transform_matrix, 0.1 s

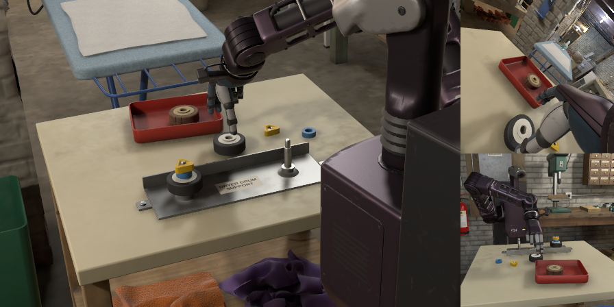R 552 -38 60, 1 1 -100, 99 -16 1, 80, tips 13 -7 104, 20 86 105, 5 86 105, -8 34 55, -18 33 49. Base. Camera -524 557 661, 76 -43 -48, -51 -86 -5
matrix: 0.165 0.986 0.010 0.552 0.986 -0.165 0.006 -0.038 0.007 0.009 -1.000 0.060; gripper: 0.080; thumb: 0.013 -0.007 0.104; index: 0.020 0.086 0.105; middle: 0.005 0.086 0.105; ring: -0.008 0.034 0.055; little: -0.018 0.033 0.049
base: 0.000 0.000 0.000

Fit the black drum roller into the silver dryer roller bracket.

matrix: 0.199 0.980 0.001 0.542 0.980 -0.199 0.008 -0.039 0.008 -0.001 -1.000 0.055; gripper: 0.081; little: -0.018 0.033 0.050
